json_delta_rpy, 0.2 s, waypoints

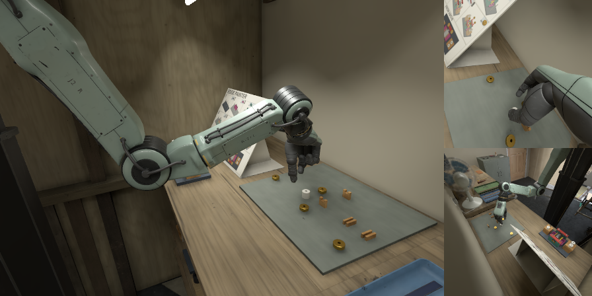R 646 153 919, -1 1 -100, 66 75 0, 22, tips 19 28 148, 20 85 150, 8 52 89, -13 49 80. Base. Camera 383 -501 1277, 6 93 -37, 99 -9 -7

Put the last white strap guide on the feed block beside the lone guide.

{"arm": {"position": {"x": 21.8, "y": -13.7, "z": -18.1}, "rotation": {"roll": -0.3, "pitch": -0.6, "yaw": -0.5}, "thumb": {"thumb_x": 0.1, "thumb_y": -1.0, "thumb_z": 0.6}, "index": {"index_x": -0.1, "index_y": -0.4, "index_z": -0.1}, "middle": {"middle_x": -0.4, "middle_y": -0.5, "middle_z": -0.2}, "ring": {"ring_x": 0.0, "ring_y": 0.0, "ring_z": 0.1}}, "base": {"forward": 0.0, "left": -0.1, "turn_left": 0.0}}
